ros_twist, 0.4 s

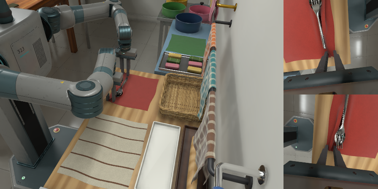R 442 85 833, 0 0 -100, 100 -1 0, 22. L 448 318 833, 0 -1 -100, -100 1 0, 22. Base. Camera 779 -694 1616, -16 73 -67, 97 24 3

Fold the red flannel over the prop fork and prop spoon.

right_twist: {linear: {x: 0.009, y: 0.000, z: 0.000}, angular: {x: 0.00, y: 0.00, z: 0.00}}
right_gripper: {position: 0.015}
left_twist: {linear: {x: 0.010, y: -0.001, z: 0.000}, angular: {x: 0.00, y: 0.00, z: 0.00}}
left_gripper: {position: 0.015}
cmd_vel: {linear: {x: 0.000, y: 0.000}, angular: {z: 0.000}}
